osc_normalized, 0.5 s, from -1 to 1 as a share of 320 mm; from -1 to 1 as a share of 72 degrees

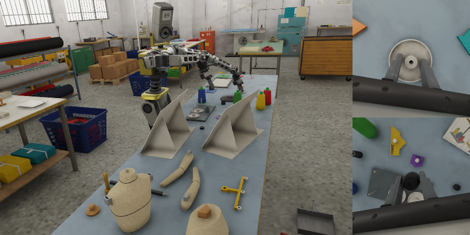R 477 -177 231, 34 16 -93, 43 -90 0, 33. L 596 475 19, 31 20 -93, 55 -84 0, 36. Base. Camera 880 -1898 712, -34 86 -37, 94 34 -6

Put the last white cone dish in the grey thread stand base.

[0.000, 0.000, 0.000, 0.000, 0.000, 0.000, 0.59, -0.008, -0.015, 0.093, 0.000, 0.001, -0.007, 1.00, 0.000, 0.000, 0.000]
